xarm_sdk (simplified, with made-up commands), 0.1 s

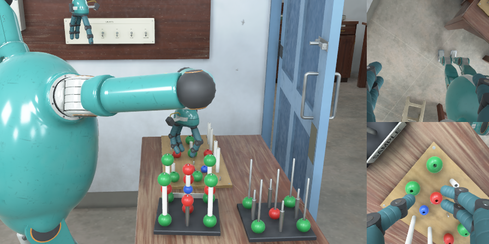R 346 -276 102, -1 -1 -100, -19 98 0, 36, tips 0 -27 146, 12 26 147, -12 26 147. L 294 326 389, 0 0 -100, 0 -100 0, 126, tips 0 75 145, 12 -74 147, -12 -74 147. Base. Camera -439 -1275 657, 58 74 -34, 79 -61 1
right.set_servo_cartesian([346.0, -275.6, 101.9, -179.7, -0.3, -168.8])
right.set_gripper_position(245)
right.move_thumb(0.0, -27.1, 145.6)
right.move_index(11.5, 26.2, 146.5)
right.move_middle(-11.5, 26.4, 146.9)
left.set_servo_cartesian([294.4, 326.2, 388.9, 179.9, -0.1, 0.0])
left.set_gripper_position(850)
left.move_thumb(0.0, 75.1, 145.4)
left.move_index(11.5, -74.1, 146.5)
left.move_middle(-11.5, -74.1, 146.5)
base.move(0.0, 0.0, 0.0)

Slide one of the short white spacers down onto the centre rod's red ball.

right.set_servo_cartesian([341.8, -239.3, 75.0, -179.9, -0.2, -168.8])
right.set_gripper_position(244)
right.move_thumb(0.0, -26.4, 145.5)
right.move_index(11.5, 26.3, 146.5)
right.move_middle(-11.5, 26.4, 146.8)
left.set_servo_cartesian([294.4, 326.3, 388.9, 179.9, -0.1, 0.0])
base.move(-0.2, -0.1, 0.0)
